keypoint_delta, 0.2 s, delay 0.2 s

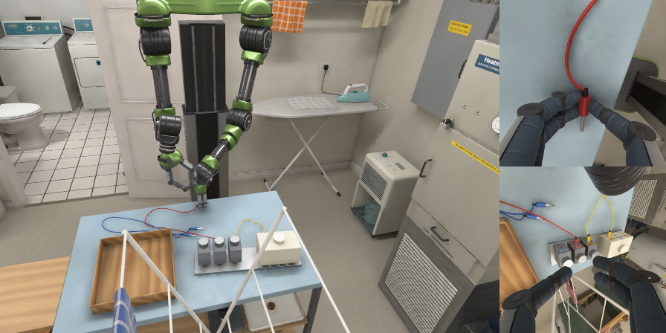R -211 747 997, 53 83 -20, 84 -48 26, 27, tips 0 -22 145, 12 21 147, -12 21 146. L -200 1013 1195, 0 100 0, -38 0 93, 7, tips 0 14 144, 12 -10 146, -12 -10 146. Base. Camera 1889, 2 55 83, 100 -4 0

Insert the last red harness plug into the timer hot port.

R500500500504498501496502499t500500500i500500500m500501500 L500489500504499493498499507t500481491i500513494m500513494 B500500500
